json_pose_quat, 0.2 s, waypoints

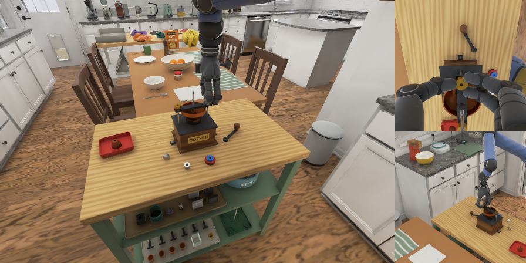R 782 -77 174, 0 0 -100, -98 -21 0, 12, tips 0 -19 158, 15 16 159, -15 16 159. Base. Head -3 38. Camera 143 -7 526, 79 -3 -62, -4 -100 0
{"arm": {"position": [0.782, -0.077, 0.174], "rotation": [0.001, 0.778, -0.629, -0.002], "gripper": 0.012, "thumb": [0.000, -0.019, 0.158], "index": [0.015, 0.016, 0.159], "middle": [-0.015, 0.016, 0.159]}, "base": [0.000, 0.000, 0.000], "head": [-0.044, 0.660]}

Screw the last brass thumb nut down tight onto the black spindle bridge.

{"arm": {"position": [0.780, -0.078, 0.174], "rotation": [0.005, 0.624, -0.781, 0.000], "gripper": 0.000, "thumb": [0.000, -0.009, 0.153], "index": [0.015, 0.009, 0.156], "middle": [-0.015, 0.009, 0.156]}, "head": [-0.041, 0.661]}
